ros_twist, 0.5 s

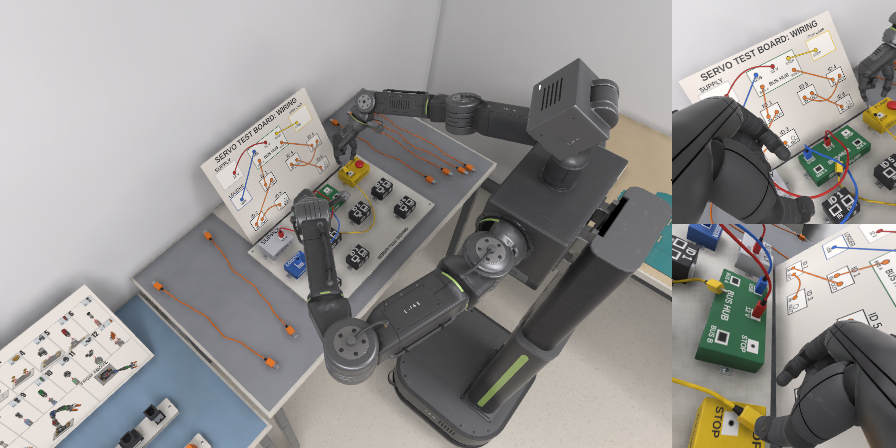R 644 -49 889, -13 6 -99, 40 92 0, 18, tips 13 18 105, 13 61 106, 5 36 62, -8 33 55, -18 33 50. L 473 245 1092, -7 -42 -90, -99 17 0, 22, tips 12 -15 104, 13 -63 106, 6 -37 62, -9 -34 55, -18 -33 50. Base. Camera -22 725 2067, 37 -40 -84, -75 -66 -2

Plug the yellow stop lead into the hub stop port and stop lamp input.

right_twist: {linear: {x: -0.001, y: 0.000, z: 0.000}, angular: {x: 0.00, y: 0.00, z: 0.00}}
right_gripper: {position: 0.018}
right_thumb: {thumb_x: 0.000, thumb_y: 0.000, thumb_z: 0.000}
right_index: {index_x: 0.000, index_y: 0.000, index_z: 0.000}
right_middle: {middle_x: 0.000, middle_y: 0.000, middle_z: 0.000}
right_ring: {ring_x: 0.000, ring_y: 0.000, ring_z: 0.000}
right_little: {little_x: 0.000, little_y: 0.000, little_z: 0.000}
left_twist: {linear: {x: 0.000, y: -0.001, z: 0.000}, angular: {x: 0.00, y: 0.00, z: 0.00}}
left_gripper: {position: 0.022}
left_thumb: {thumb_x: 0.000, thumb_y: 0.000, thumb_z: 0.000}
left_index: {index_x: 0.000, index_y: 0.000, index_z: 0.000}
left_middle: {middle_x: 0.000, middle_y: 0.000, middle_z: 0.000}
left_ring: {ring_x: 0.000, ring_y: 0.000, ring_z: 0.000}
left_little: {little_x: 0.000, little_y: 0.000, little_z: 0.000}
cmd_vel: {linear: {x: 0.000, y: 0.000}, angular: {z: 0.000}}
